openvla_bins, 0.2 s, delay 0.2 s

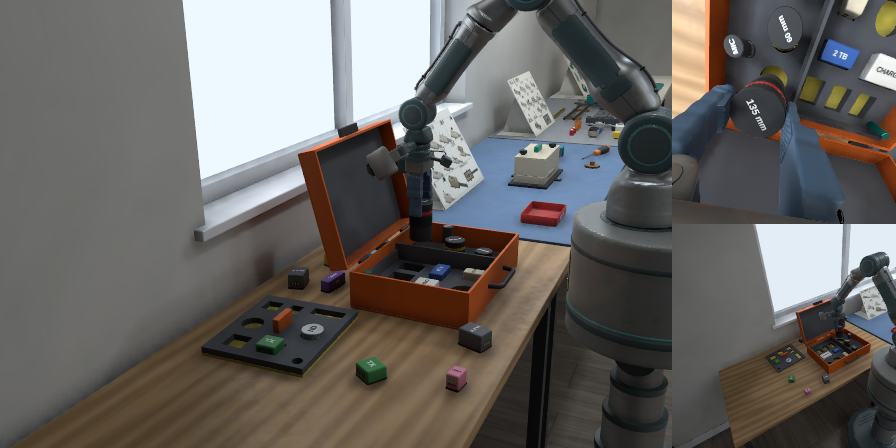R 201 -32 1697, 2 94 33, -48 30 -83, 58. Base. Camera 685, -3 -95 -32

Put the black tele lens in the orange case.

130 141 132 127 128 128 137 128 128 128
